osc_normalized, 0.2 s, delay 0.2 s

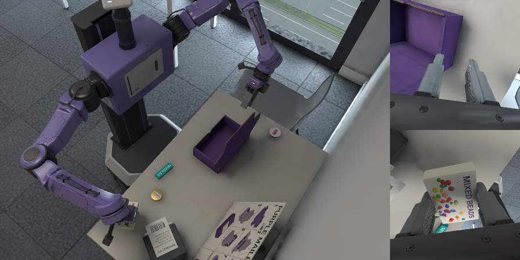R 477 -428 95, -12 16 -98, -81 -59 0, 59. L 498 209 121, 4 -54 -84, -4 84 -54, 34. Base. Camera 868 -528 1230, -34 39 -86, 74 67 1

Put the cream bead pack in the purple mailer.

[0.020, 0.373, 0.003, -0.001, 0.006, -0.116, -0.13, 0.000, 0.000, 0.000, 0.000, 0.000, 0.000, 0.28, 0.000, 0.000, 0.000]
